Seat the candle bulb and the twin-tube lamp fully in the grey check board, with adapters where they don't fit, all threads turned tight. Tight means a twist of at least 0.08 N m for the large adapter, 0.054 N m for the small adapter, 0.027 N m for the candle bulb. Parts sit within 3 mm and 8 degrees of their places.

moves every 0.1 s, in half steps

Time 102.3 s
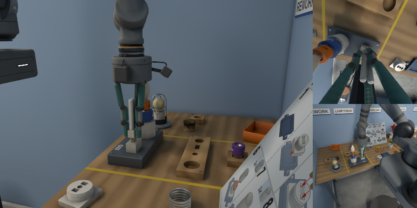C515 R485560404500600500568500427024e466431399

R500510500
R500508500
R500510500
R500510500
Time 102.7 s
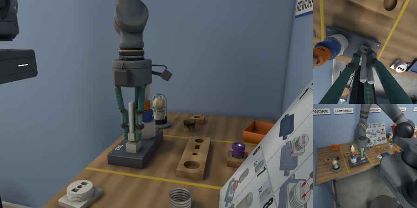C515 R485563404500600500568500427024e467433399

R500510500
hold
R500500500
hold
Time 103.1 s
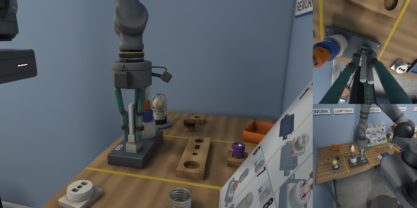C515 R485563404500600500568500427024e468433399

hold
hold
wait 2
R500504500
R500508500
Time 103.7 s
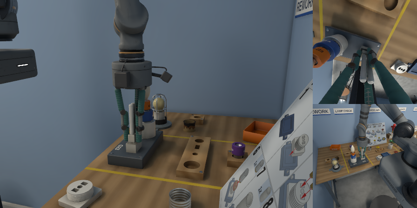C515 R485563404500600500568500427024e468433399

R500512500
R500516500
R500518500
R500520500
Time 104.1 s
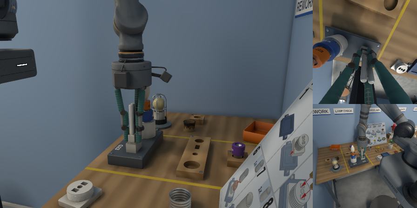C515 R485564404500600500568499427024e468434399

R500520500502500501500
hold
hold
R500512500
R500506500
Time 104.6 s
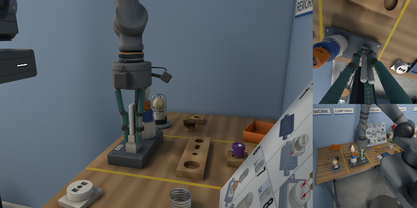C515 R485564404500600500568499427024e468434399

R500502500
R500498500
hold
hold
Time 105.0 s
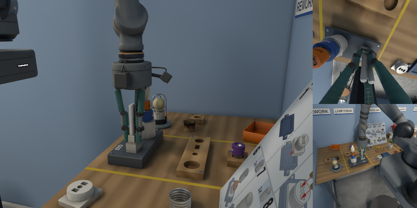C515 R485564404500600500568500427024e468434399

hold
R500498500500500500520
hold
hold
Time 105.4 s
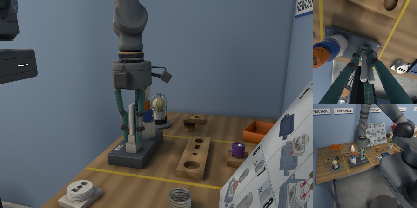C515 R485563404501600500568499427029e468433399

hold
hold
hold
hold
hold
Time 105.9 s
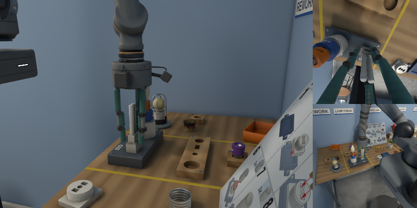C515 R485563404500600500568500427044e468433399

R500482500
R499458502
R497434501
R498418499
